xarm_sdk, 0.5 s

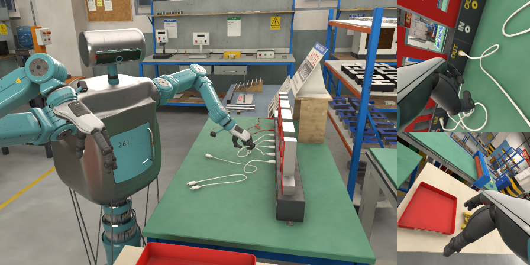R 416 -355 371, 0 0 -100, 100 0 0, 96, tips 15 -12 123, 21 106 124, 4 106 125. L 349 503 67, -6 42 -91, -99 -15 0, 11, tips 18 -28 106, 18 -65 107, 6 -43 74. Base. Camera 1002 -745 675, -56 75 -35, 81 59 -3
right.set_servo_cartesian([415.8, -354.7, 370.8, 180.0, 0.0, 90.0])
right.set_gripper_position(850)
right.move_thumb(15.0, -12.0, 123.1)
right.move_index(21.2, 105.6, 124.3)
right.move_middle(4.1, 106.3, 125.3)
left.set_servo_cartesian([349.0, 502.5, 66.9, -179.7, 25.0, -81.4])
left.set_gripper_position(96)
left.move_thumb(17.7, -28.4, 106.4)
left.move_index(18.0, -65.5, 107.3)
left.move_middle(6.3, -43.2, 74.1)
base.move(0.0, 0.0, 0.0)

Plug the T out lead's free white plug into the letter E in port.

right.set_servo_cartesian([415.9, -354.6, 370.8, 180.0, 0.1, 90.1])
left.set_servo_cartesian([286.9, 506.6, 67.1, -180.1, 27.3, -50.1])
left.move_thumb(17.7, -29.1, 105.9)
left.move_index(17.2, -64.7, 107.2)
left.move_middle(6.3, -43.2, 74.3)
